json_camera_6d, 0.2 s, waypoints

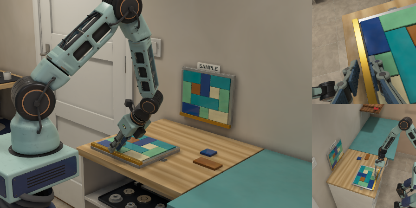R -151 160 1570, -49 60 63, 68 -19 71, 22. Base. Camera 640, 2 -96 -28
{"arm": {"position": [-0.151, 0.160, 1.570], "rotation": [-0.550, -0.774, 0.314, 0.678, -0.194, 0.709], "gripper": 0.022}, "base": [0.000, 0.000, 0.000]}

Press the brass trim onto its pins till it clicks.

{"arm": {"position": [-0.151, 0.161, 1.570], "rotation": [-0.550, -0.774, 0.314, 0.678, -0.194, 0.709], "gripper": 0.030}, "base": [0.000, 0.000, 0.000]}
